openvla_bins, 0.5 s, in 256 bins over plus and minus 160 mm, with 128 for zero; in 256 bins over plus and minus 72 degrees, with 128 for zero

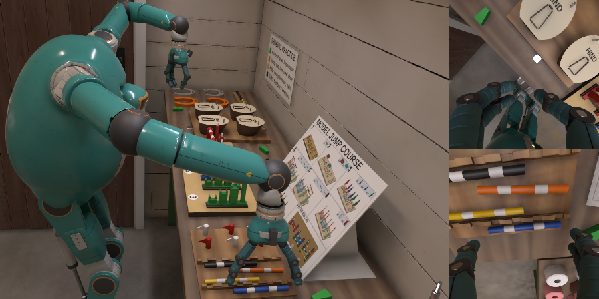R 87 281 911, -6 96 26, 99 2 15, 126, tips 0 -75 146, 12 74 147, -12 74 146. L -192 -266 1695, -8 90 43, 80 31 -51, 28, tips 0 23 145, 12 -22 146, -12 -22 147. Base. Camera 685, 9 -90 -42

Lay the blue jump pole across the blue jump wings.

127 148 139 128 132 129 255 128 128 128 128 128 128 128 128 128 128 128 128 128 128 128 57 128 128 128 128 128 128 128 128 128 128 128 128
